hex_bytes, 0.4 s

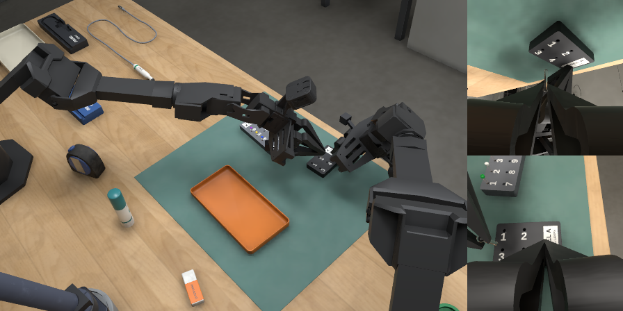R 139 703 617, -42 81 41, 70 1 71, 0. L 103 664 596, 78 62 -8, 9 1 100, 4. Camera 726, -7 74 67, 100 10 0

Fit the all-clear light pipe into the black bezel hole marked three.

800800800800800800FFF84E7E283B7ED7EB7F6FFF
